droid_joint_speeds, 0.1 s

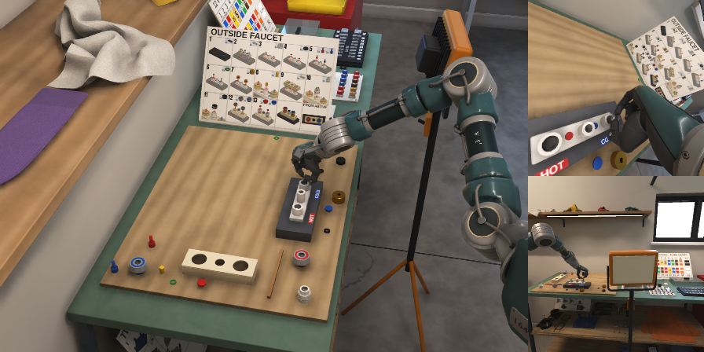R joints 46 131 -85 101 69 -41 81, 144 -721 85, -2 -1 -100, 8 -100 1, 4, tips 17 33 106, 18 59 108, 7 45 62, -10 43 56, -22 41 51. Torso joints 681. Base. Camera 895 458 1152, -37 -70 -60, -88 47 0

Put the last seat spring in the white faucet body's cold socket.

[0.00, -0.04, 0.01, 0.00, -0.04, -0.02, 0.05, 1.00, 0.000, 0.000, 0.000, 0.000, 0.000, 0.000, 0.000, 0.000, 0.000, 0.000, 0.000, 0.000, 0.000, 0.000, 0.000, 0.000, 0.000, 0.000, 0.00]
